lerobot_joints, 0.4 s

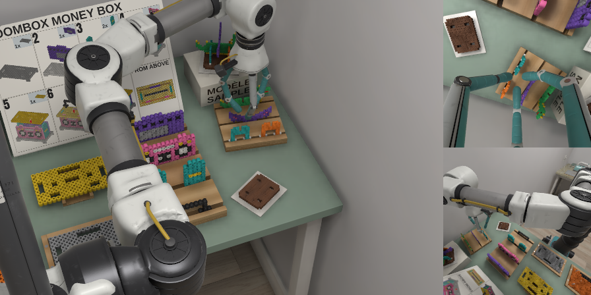R joints 104 -6 95 76 -99 -88 -59, 532 -541 897, 0 0 -100, 98 -18 0, 20, tips 0 -16 200, 14 8 200, -14 8 200. Torso joints 264. Base. Camera -527 -46 2101, 61 -25 -75, -37 -93 1
{"j1.pos": 104.4, "j2.pos": -6.0, "j3.pos": 95.1, "j4.pos": 76.1, "j5.pos": -98.6, "j6.pos": -87.6, "j7.pos": -59.3, "grip.pos": 11, "thumb_x.pos": 0.0, "thumb_y.pos": -16.0, "thumb_z.pos": 199.8, "index_x.pos": 14.4, "index_y.pos": 8.1, "index_z.pos": 199.6, "middle_x.pos": -14.5, "middle_y.pos": 8.1, "middle_z.pos": 199.8, "t1.pos": 264.0, "forward.pos": 0.0, "left.pos": 0.0, "turn_left.pos": 0.0}

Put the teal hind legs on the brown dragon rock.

{"j1.pos": 102.8, "j2.pos": -5.9, "j3.pos": 95.8, "j4.pos": 76.0, "j5.pos": -97.4, "j6.pos": -86.4, "j7.pos": -59.3, "grip.pos": 11, "thumb_x.pos": 0.0, "thumb_y.pos": -15.4, "thumb_z.pos": 199.4, "index_x.pos": 14.4, "index_y.pos": 8.0, "index_z.pos": 199.8, "middle_x.pos": -14.4, "middle_y.pos": 8.0, "middle_z.pos": 199.8, "t1.pos": 264.0, "forward.pos": 0.1, "left.pos": 0.2, "turn_left.pos": 0.0}
